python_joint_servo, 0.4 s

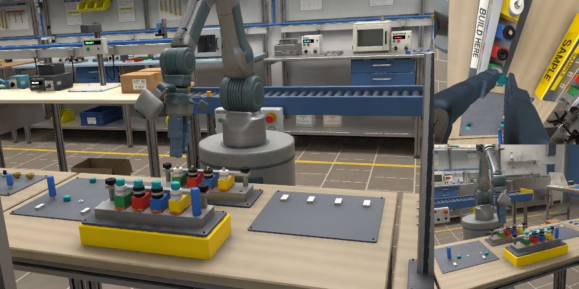R joints 17 9 127 1 33 82, 453 -124 128, 19 -5 -98, 97 -15 19, 18. Torso joints 115. Base. Camera 1765 273 496, -95 -20 -25, -19 98 -6
arm.servo_j([0.292, 0.150, 2.215, 0.019, 0.581, 1.423])
arm.gripper.move(0.018)
torso.move(0.115)
base.move(0.000, 0.000, 0.000)

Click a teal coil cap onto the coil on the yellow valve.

arm.servo_j([0.022, 0.150, 2.226, -0.064, 0.563, 1.752])
arm.gripper.move(0.009)
